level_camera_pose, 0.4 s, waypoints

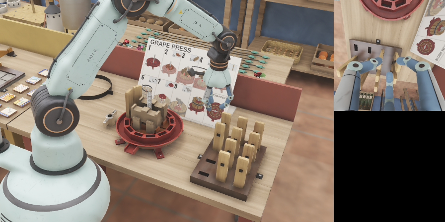R 180 739 1092, 0 100 0, 70 0 71, 38, tips 0 -27 147, 24 14 147, -23 13 146. Base. Camera 946, 1 58 82, 100 -2 0
R545685523500600500570500571038t500500500i500500500m500500500 B500500500

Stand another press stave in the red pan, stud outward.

R552692514501600500544500590038i499500500m499500500
